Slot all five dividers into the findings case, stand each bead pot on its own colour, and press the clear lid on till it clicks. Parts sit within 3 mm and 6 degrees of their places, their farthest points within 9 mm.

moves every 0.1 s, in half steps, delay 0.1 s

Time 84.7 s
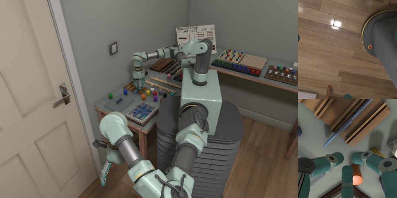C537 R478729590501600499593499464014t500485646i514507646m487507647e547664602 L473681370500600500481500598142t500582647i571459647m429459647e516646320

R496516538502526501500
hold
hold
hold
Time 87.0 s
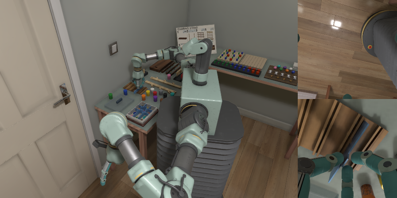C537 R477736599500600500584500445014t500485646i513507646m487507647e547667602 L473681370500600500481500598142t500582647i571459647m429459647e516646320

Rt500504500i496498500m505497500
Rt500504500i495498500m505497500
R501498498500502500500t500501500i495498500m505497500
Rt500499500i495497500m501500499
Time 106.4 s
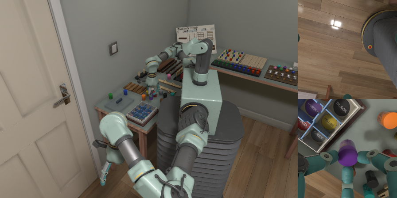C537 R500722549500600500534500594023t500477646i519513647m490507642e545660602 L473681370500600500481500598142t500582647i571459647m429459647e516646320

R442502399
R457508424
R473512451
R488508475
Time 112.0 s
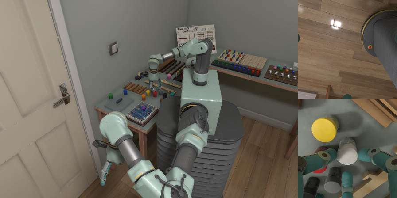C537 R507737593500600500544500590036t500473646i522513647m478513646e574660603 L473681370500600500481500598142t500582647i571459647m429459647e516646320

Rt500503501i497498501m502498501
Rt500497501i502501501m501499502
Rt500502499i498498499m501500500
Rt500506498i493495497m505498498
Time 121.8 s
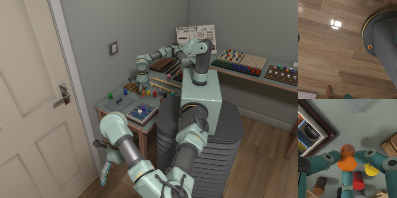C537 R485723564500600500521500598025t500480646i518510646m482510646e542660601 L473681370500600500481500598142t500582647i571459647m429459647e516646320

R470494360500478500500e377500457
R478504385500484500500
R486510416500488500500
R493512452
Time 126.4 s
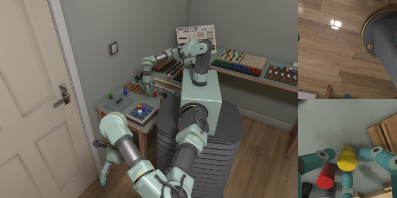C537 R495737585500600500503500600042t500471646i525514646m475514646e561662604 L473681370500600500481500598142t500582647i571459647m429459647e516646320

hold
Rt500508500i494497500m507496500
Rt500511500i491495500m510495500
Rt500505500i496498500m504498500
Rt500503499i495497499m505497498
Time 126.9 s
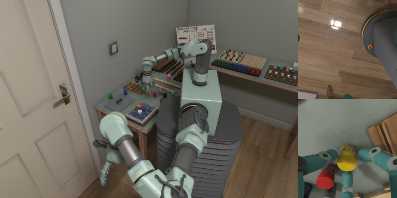C537 R495737585500600500503500600031t500478647i521512646m480512647e562662604 L473681370500600500481500598142t500582647i571459647m429459647e516646320

Rt500506497i492495496m508495495
Ri491495496m509494495
R503486499t500507497i491495496m509495496
R503464499500498500500
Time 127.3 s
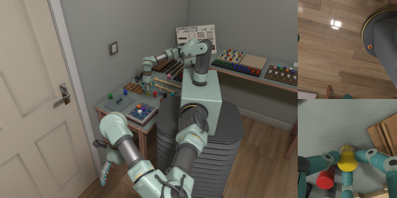C537 R495737585500600500503500600026t500480646i518510646m482510645e562662604 L473681370500600500481500598142t500582647i571459647m429459647e516646320

R501436491500492500500
R499412476500480500500t500507497i491495496
R499412444500470500500m509495496
R499438403501464498500
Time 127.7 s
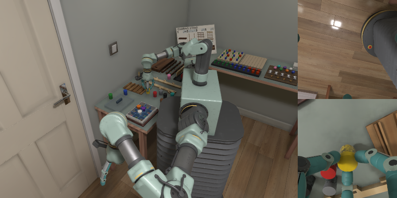C537 R495729584500600500499500600025t500480646i518510646m482510646e562661604 L473681371500600500481500598142t500582647i571459647m429459647e516646320

R499468372501462498500i490495496e433494496
R498488355500460500500e413498490
R498496350500462500500e397500485
R501498354500462500500e389502479
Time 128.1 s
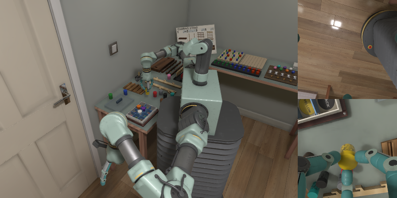C537 R494721564500600500475500597025t500480646i518511646m483510645e550659603 L473681370500600500481500598142t500582647i571459647m429459647e516646320

R502502374500468500500
R502508403500474500500
R502512439498484499500
R502510468
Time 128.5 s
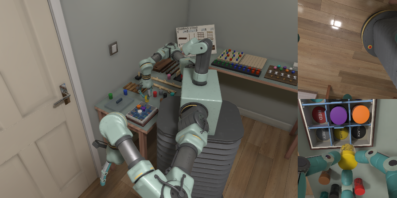C537 R494722545500600501460499592025t500480646i518511646m483510645e537660600 L473681370500600500481500598142t500582647i571459647m429459647e516646320

Ri491494495
R502500497499498502500
hold
Ri491494496m510497497
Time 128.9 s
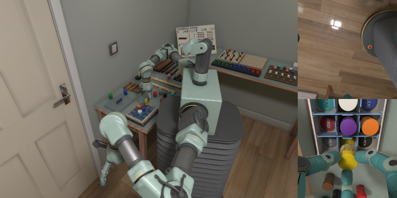C537 R494723541501600500457500590025t500480646i518510646m483510645e533661599 L473681370500600500481500598142t500582647i571459647m429459647e516646320

R502500501
R502516501497500501500
R504536501
R504552501
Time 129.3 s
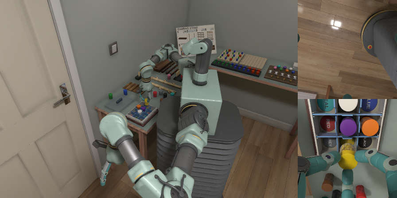C537 R494724541500600500456500590025t500480646i519510646m483510646e534661599 L473681370500600500481500598142t500582647i571459647m429459647e516646320

R504556501
R502546501
R502532501
R502518501i489494495m508495496
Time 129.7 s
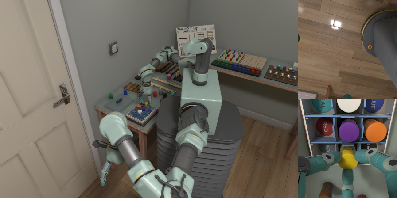C537 R494733541500600499456501590025t500480646i519510646m483510646e534665599 L473681370500600500481500598142t500582647i571459647m429459647e516646320

R503506499
hold
hold
Rt500505498i492496496m507497497
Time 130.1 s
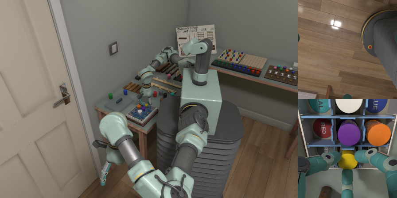C537 R494735541500600499456501590025t500480646i519510646m483510646e534667599 L473681370500600500481500598142t500582647i571459647m429459647e516646320

R502496501t500502499i497499499m502499499
Rt500499500i501500500m499500500
R502492501t500498500i502501500m498501500
R499476502500502500500t500497500i503501500m497502500
R494458508500504500500t500496500i504502500m497502500
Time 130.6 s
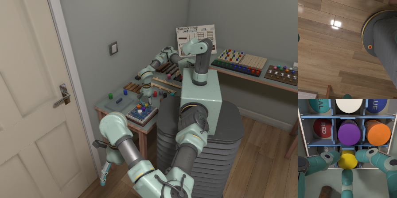C537 R494735541500600499456501590029t500478646i520511646m481511646e534666599 L473681370500600500481500598142t500582647i571459647m429459647e516646320

R468456537500512500500t500495500i504502500m495503500
R438466569500520500500t500495500i503502500m495503500
R414482597500528500500i502502500
R401492610500530500500t500498501
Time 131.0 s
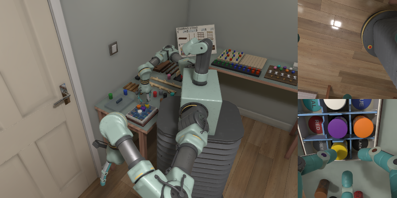C537 R488729548500600499463501593039t500472646i524513646m476514646e536663599 L473681370500600500481500598142t500582647i571459647m429459647e516646320

R398496615502532501500
R397498616502532501500
R397498616502532501500
R398500615502532501500
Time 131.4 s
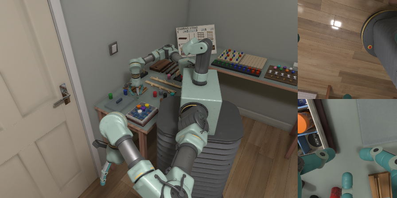C537 R473728564500600499478501598042t500471647i525514646m475514646e534662599 L473681370500600500481500598142t500582647i571459647m429459647e516646320

R402502612502530501500
R407506604502530501500
R430514581502524501500
R453522553503516502500
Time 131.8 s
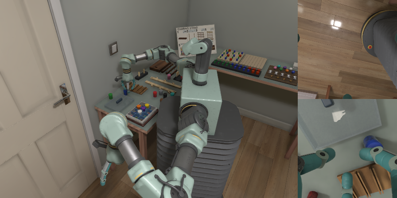C537 R457729582500600499495501600042t500471647i525514646m475514646e526663596 L473681370500600500481500598142t500582647i571459647m429459647e516646320

R477520528
R492512512502504501500
hold
hold
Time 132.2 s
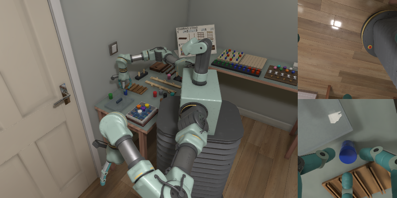C537 R451732589500600500503500600042t500471647i525514646m475514646e521664593 L473681370500600500481500598142t500582647i571459647m429459647e516646320

hold
R500514500
R500526500
R500526500
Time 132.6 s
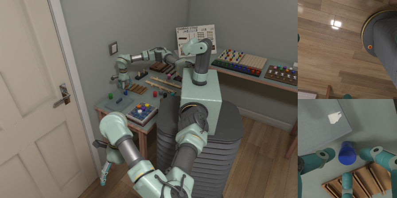C537 R450734589500600500503500600042t500471647i525514646m475514646e520665593 L473681370500600500481500598142t500582647i571459647m429459647e516646320

R503516499
hold
hold
hold
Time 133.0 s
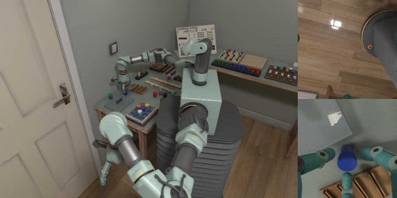C537 R450737589500600500503500600042t500471647i525514646m475514646e520666592 L473681370500600500481500598142t500582647i571459647m429459647e516646320

Rt500505500i497499501m503498501
Rt500511500i490495501m510494501
Rt500504500i497499500m503499500
Rt500505498i494496497m507496497
Rt500509497i490494495m511494495
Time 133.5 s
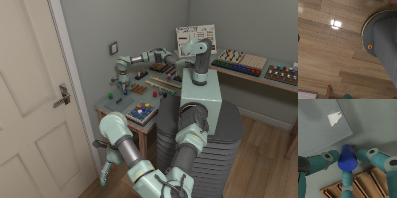C537 R450737589500600500503500600029t500479647i520512647m480511647e520666593 L473681370500600500481500598142t500582647i571459647m429459647e516646320

Rt500508498i491495497m509495497
R503492499t500507498
R502472501i492495497m508495496
R502446497500502500500
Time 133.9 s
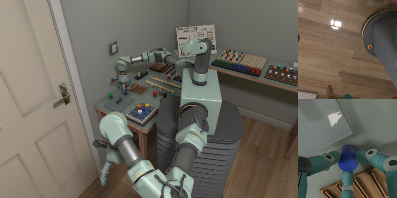C537 R451736589500600500503500600025t500480646i518511646m482511646e520666593 L473681370500600500481500598142t500582647i571459647m429459647e516646320

R510418478500504500500t500507497i491495496m509495496
R520408451500508500500
R535426411500512500500
R549456379500514500500m509494496
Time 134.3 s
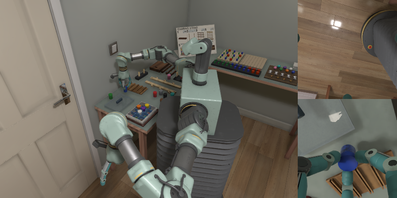C537 R452725585500600500505500600025t500480646i518511646m482511646e523660594 L473681370500600500481500598142t500582647i571459647m429459647e516646320

R558482358500514500500i490494496
R562494349500514500500t500508496i490494495m510494495
R563498347500512500500t500509496i489494495m511494495
R562498345500514500500
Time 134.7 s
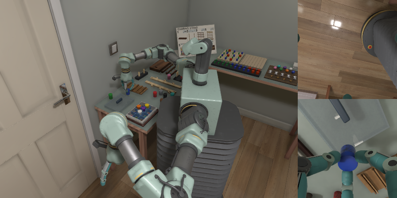C537 R460721563500600501513499599025t500480646i518511646m482510646e523661594 L473681370500600500481500598142t500582647i571459647m429459647e516646320

R563498347498514499500
R560500355498514499500t500508497
R548506383498510499500
R536512416498508499500
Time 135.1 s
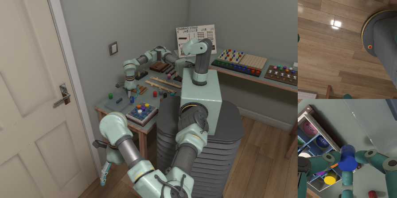C537 R469721541500600501520499598025t500481646i518511646m482510646e518662591 L473681370500600500481500598142t500582647i571459647m429459647e516646320

R522510452
hold
hold
hold
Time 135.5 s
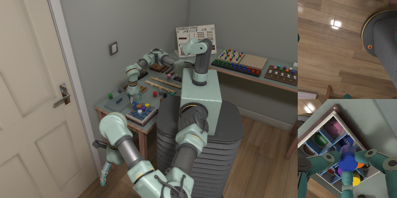C537 R473723530500600500523500597025t500480646i518511646m482510646e512665588 L473681370500600500481500598142t500582647i571459647m429459647e516646320

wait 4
R502500504
hold
hold
hold
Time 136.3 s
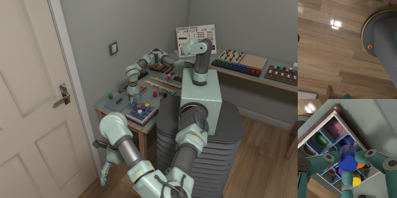C537 R473724530500600500523500597025t500480646i518511646m482510646e513665588 L473681370500600500481500598142t500582647i571459647m429459647e516646320

R504516498499500502500
R506536499
R506556499
R504560501
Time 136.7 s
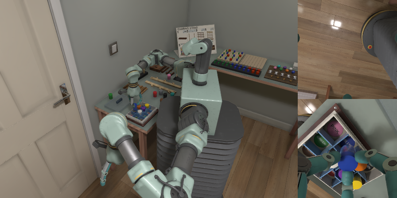C537 R473727530500600500523500597025t500480646i518511646m482510646e513667588 L473681370500600500481500598142t500582647i571459647m429459647e516646320

R503550499499500502500
R503536499
hold
hold
